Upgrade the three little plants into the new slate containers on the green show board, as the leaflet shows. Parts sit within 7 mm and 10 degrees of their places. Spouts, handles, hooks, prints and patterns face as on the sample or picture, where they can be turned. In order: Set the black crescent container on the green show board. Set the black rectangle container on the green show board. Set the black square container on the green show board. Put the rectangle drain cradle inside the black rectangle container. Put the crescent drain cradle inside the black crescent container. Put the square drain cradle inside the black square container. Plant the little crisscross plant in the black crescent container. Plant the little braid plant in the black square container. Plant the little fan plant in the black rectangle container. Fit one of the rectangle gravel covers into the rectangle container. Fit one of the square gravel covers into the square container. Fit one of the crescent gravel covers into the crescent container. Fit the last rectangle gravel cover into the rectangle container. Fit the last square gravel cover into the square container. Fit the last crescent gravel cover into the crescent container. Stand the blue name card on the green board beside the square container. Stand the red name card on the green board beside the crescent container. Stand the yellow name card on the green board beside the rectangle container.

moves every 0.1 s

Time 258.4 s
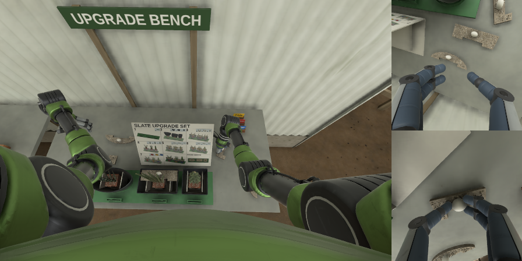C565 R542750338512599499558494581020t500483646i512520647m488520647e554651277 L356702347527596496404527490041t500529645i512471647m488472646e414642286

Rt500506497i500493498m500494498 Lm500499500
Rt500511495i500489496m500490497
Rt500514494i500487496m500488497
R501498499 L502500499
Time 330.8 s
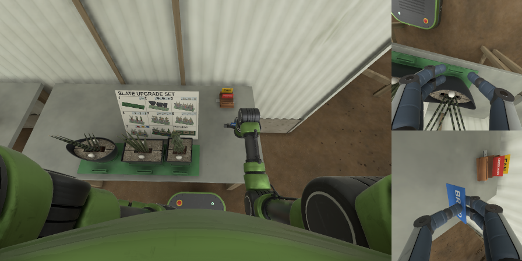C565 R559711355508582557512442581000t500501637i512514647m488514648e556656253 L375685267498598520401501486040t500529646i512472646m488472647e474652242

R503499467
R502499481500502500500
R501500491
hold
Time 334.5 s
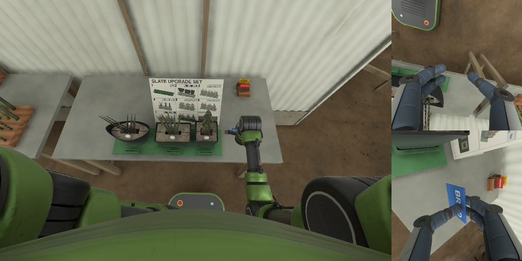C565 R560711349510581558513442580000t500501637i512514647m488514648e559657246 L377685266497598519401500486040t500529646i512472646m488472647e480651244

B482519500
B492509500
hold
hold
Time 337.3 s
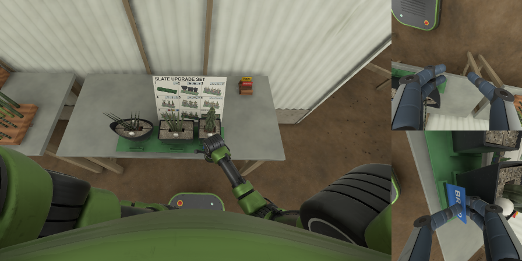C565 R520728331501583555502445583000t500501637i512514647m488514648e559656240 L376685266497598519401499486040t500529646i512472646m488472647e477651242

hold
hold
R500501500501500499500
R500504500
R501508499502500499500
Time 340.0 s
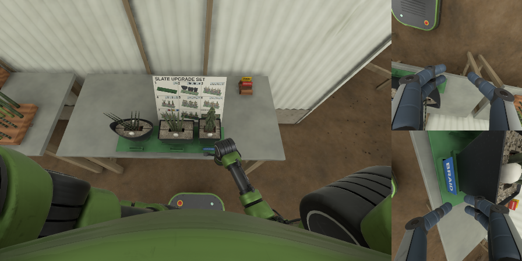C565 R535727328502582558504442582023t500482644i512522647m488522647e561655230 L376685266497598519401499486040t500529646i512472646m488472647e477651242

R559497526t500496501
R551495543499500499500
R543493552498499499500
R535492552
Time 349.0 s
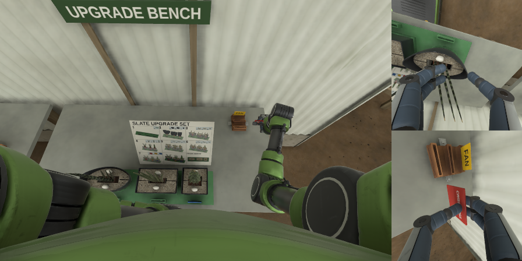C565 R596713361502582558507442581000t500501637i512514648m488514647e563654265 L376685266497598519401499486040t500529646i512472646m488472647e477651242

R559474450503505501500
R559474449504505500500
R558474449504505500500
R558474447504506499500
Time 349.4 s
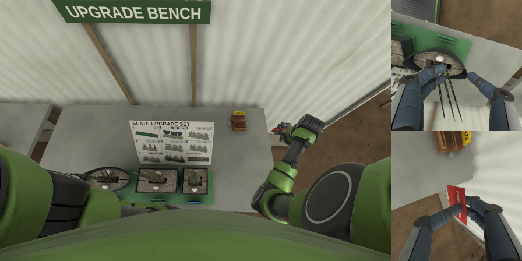C565 R616704344505579561512439578000t500501637i512514648m488514647e563656256 L376685266497598519401499486040t500529646i512472646m488472647e477651242

R558474447505506499500
R554476450505506499500
R548478456505505499500
R537482465504504499500
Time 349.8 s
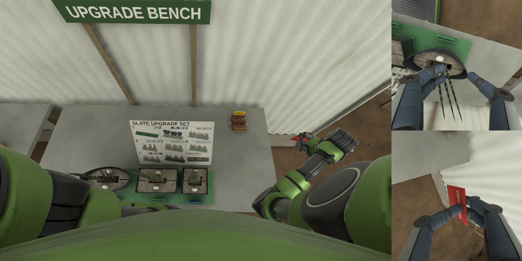C565 R633697330509575565516434574000t500501637i512514648m488514647e564656253 L376685266497598519401499486040t500529646i512472646m488472647e477651242

R525487475503503499500
R514492485502502499500
hold
hold
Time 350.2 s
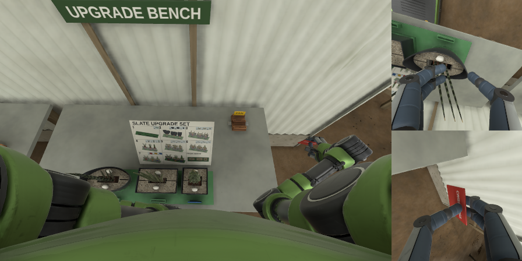C565 R639694323511573567518432571000t500501637i512514648m488514647e565656252 L376685266497598519401499486040t500529646i512472646m488472647e477651242

hold
hold
B499501500
B497506500
R500499499 B494512500
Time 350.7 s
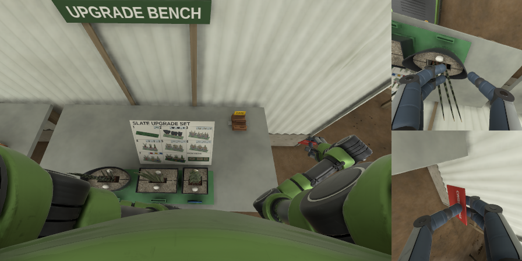C565 R639695323511573567518432571000t500501637i512514648m488514647e564656251 L375685266496598518401499486040t500529646i512472646m488472647e476651242

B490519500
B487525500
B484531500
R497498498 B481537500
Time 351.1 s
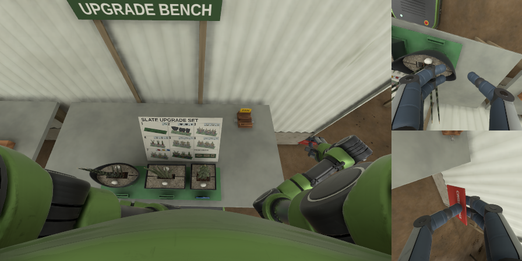C565 R639694323511573567518432571000t500501637i512514648m488514647e566656252 L375685265497598519401499486040t500529646i512472646m488472647e478651243

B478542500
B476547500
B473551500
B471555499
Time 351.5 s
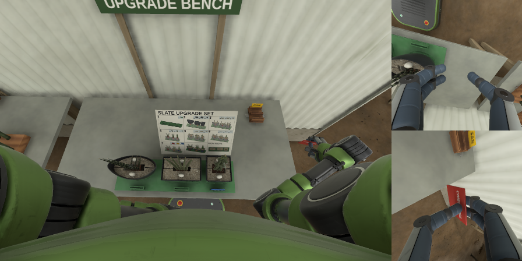C565 R639694323511573567518432571000t500501637i512514648m488514647e567656253 L375685265496598518401499486040t500529646i512472646m488472647e479651243

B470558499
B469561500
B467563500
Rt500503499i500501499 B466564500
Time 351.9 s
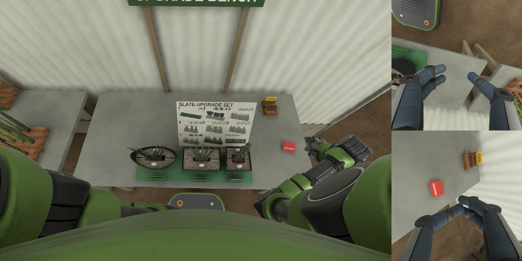C565 R639694323511573567518432571000t500504635i512511647m488511645e568656253 L376685266497598519401499486040t500529646i512472646m488472647e480651244

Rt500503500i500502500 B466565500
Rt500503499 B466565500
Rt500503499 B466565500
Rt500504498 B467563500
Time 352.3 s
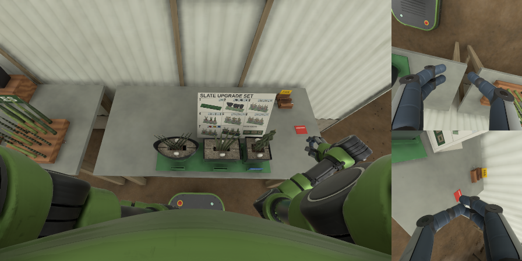C565 R640694323511573567518432571000t500506635i512513647m488512645e569656254 L376685266497598519401499486040t500529646i512472646m488472647e481651244

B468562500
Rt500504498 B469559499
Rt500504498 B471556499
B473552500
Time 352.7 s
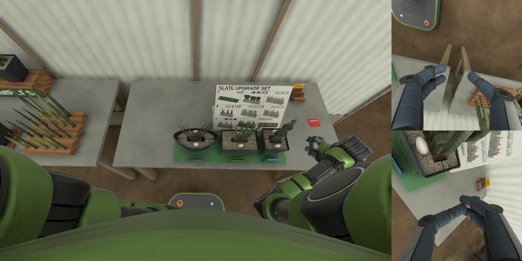C565 R640694323512573567517432571000t500508634i512514647m488513646e569656254 L376685266497598519401499486040t500529646i512472646m488472647e481651244

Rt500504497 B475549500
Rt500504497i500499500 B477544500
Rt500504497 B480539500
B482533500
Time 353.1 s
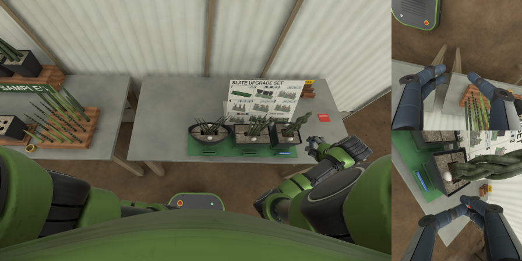C565 R640694323512573567517432571000t500509634i512514647m488513646e568656253 L376685266497598519401500486040t500529646i512472646m488472647e480651243

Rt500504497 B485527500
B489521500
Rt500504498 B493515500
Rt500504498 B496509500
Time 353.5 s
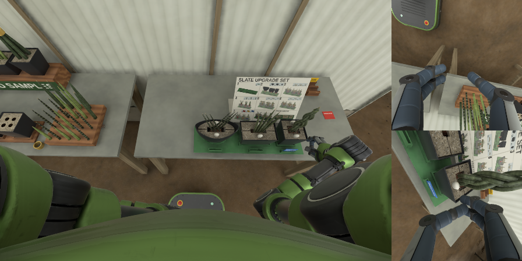C565 R640694323512573567517432571000t500511633i512514647m488513646e567656253 L376685266497598519401500486040t500529646i512472646m488472647e478651243

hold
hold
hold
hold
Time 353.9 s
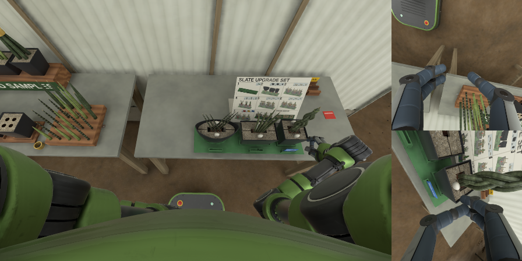C565 R639694323511573567518432571000t500512633i512515647m488514646e565656251 L376685266497598519401499486040t500529646i512472646m488472647e477651242

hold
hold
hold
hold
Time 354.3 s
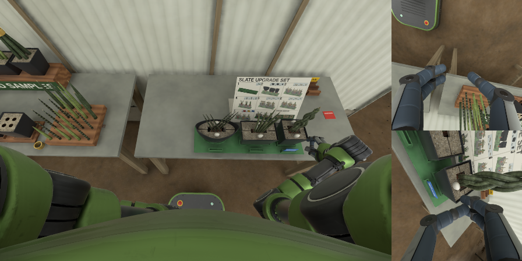C565 R640694323511573567517432571000t500512632i512515647m488514646e565656252 L376685266497598519401499486040t500529646i512472646m488472647e477651242

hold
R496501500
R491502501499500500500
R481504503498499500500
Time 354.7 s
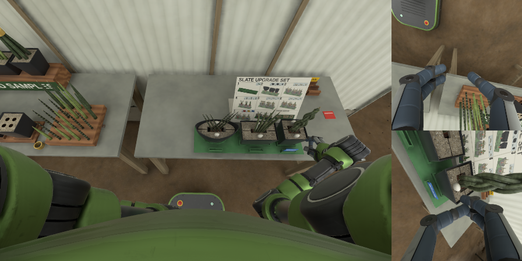C565 R638695324511574567518433572000t500513632i512515647m488514646e564656251 L376685266497598519401499486040t500529646i512472646m488472647e477651242

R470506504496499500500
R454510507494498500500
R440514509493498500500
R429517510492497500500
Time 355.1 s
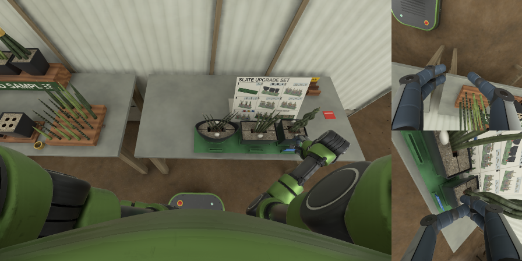C565 R622699326510578561516438577000t500513632i512515647m488514646e558657248 L376685266497598519401499486040t500529646i512472646m488472647e477651242

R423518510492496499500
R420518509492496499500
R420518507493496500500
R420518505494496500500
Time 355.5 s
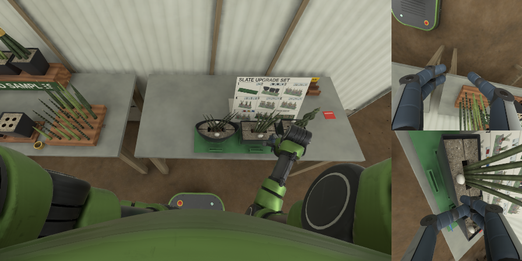C565 R596705330509584554512445583000t500513632i512515647m488514646e552656239 L376685266497598519401499486040t500529646i512472646m488472647e477651242

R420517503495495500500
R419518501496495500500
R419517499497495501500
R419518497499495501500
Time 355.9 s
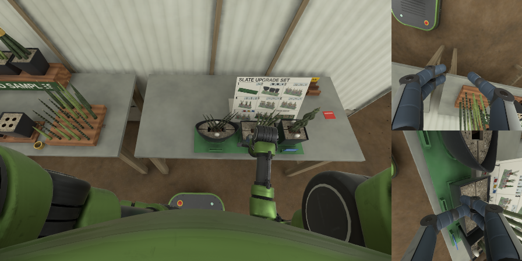C565 R568711330507586550507449586000t500513632i512515647m488514646e554656232 L376685266497598519401499486040t500529646i512472646m488472647e477651242

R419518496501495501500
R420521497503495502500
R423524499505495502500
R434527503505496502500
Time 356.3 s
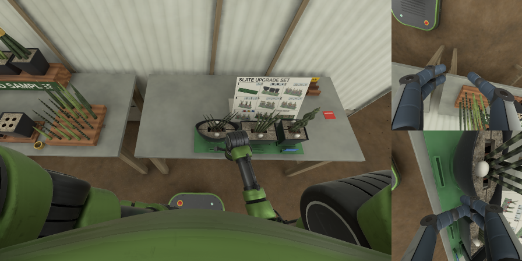C565 R545717330504585553503447585000t500513632i512515647m488514646e559655231 L376685266497598519401499486040t500529646i512472646m488472647e477651242

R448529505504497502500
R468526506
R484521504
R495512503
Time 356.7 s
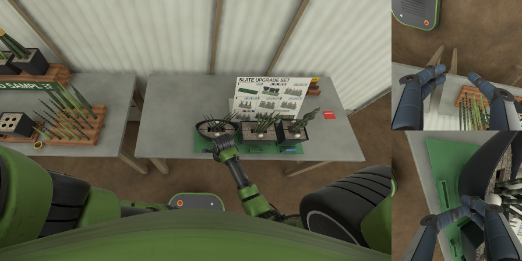C565 R531727331502583556502444583000t500513632i512515647m488514646e560656235 L376685266497598519401499486040t500529646i512472646m488472647e477651242

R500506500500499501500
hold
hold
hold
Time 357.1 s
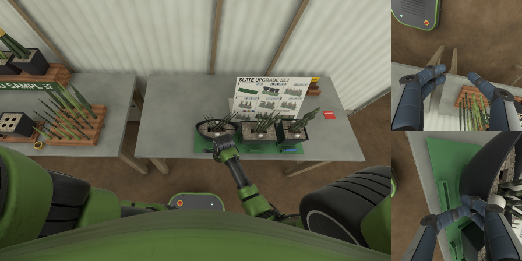C565 R531728332501583556502444583000t500513632i512515647m488514646e560656236 L376685266497598519401499486040t500529646i512472646m488472647e477651242

R500498496t500482510i500500499m500501500 L500498500499500499500
R500496492t500469513i500507499m500508500 L499496501498499498500
R503493484500498500500t500471512 L499496501498499498500
R510490479498495499500t500478506
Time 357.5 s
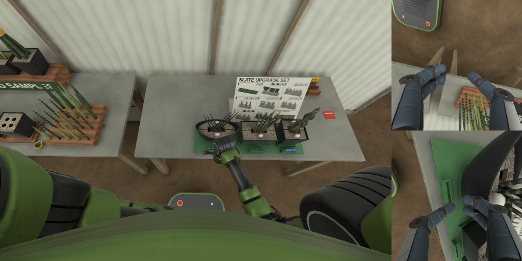C565 R531726328501583556501444583018t500485644i512520646m488520646e561656233 L376684266498599517401501485040t500529646i512472646m488472647e476652241

R529486480495487497500
R548484484491479494500
R561483490489473493500
R567483494488470493500
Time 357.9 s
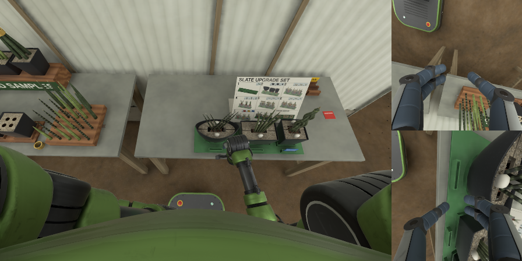C565 R546721324493588547477453585027t500477646i512521646m488521646e560655228 L376684266499599517401501485040t500529646i512472646m488472647e475652242

R570482495488469494500
R572482495489469494500
R573480491490469493500
R575479488492469493500
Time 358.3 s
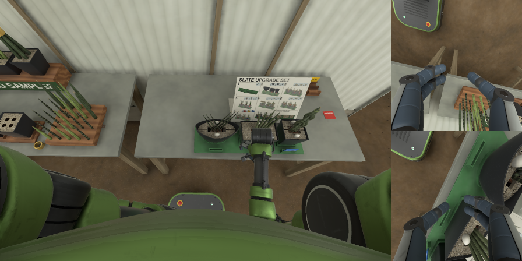C565 R570715321484594531444465576027t500477646i512522646m488521646e554656231 L376684266499599517401501485040t500529646i512472646m488472647e475652241

R576478483493468493500
R577477481495468492500
R577476478496467491500
R575476476498468491500
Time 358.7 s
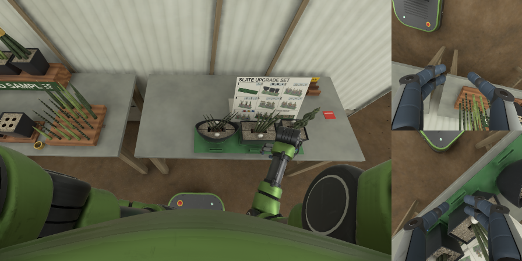C565 R596708314482596519418474551027t500477646i512522646m488521646e551656236 L376684266499599517401501485040t500529646i512472646m488472647e475652242

R568477476498471491500
R558480478499475492500
R543485484499482493500
R528491489500488495500
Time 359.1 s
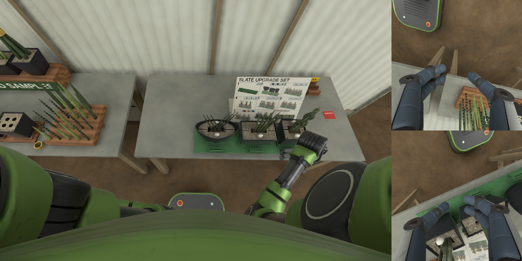C565 R614702308484598513405481527027t500477646i512522646m488521646e551656239 L376684266498599517401501485040t500529646i512472646m488472647e475652242

R515495495
R506498497500497498500
hold
R500499499
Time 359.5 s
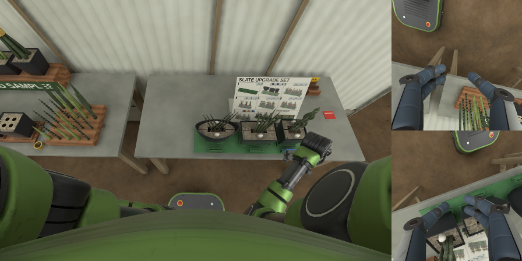C565 R616701307486598513404483523027t500477646i512522646m488521646e551656240 L376684266498599517401501485040t500529646i512472646m488472647e475652242

hold
hold
B501498500
B504493500
B508485500
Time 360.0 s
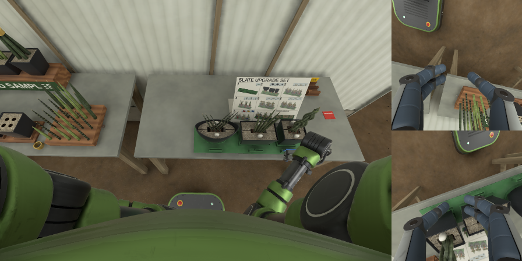C565 R617700307486598513404484523027t500477646i512522646m488521646e552656240 L376684266499599517401501485040t500529646i512472646m488472647e476652242

B513477500
B517469500
B521462500
B524455500
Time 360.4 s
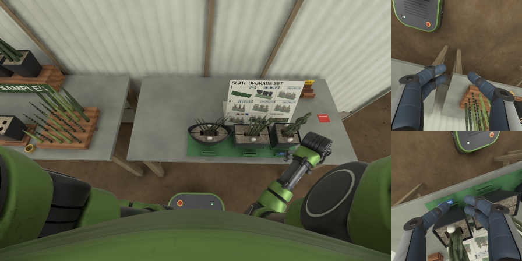C565 R617701307486598513404484523027t500477646i512522646m488521646e552656240 L376684266499599517401501485040t500529646i512472646m488472647e476652242

B527450501
L501499500 B529446501
B531443500
B532440500
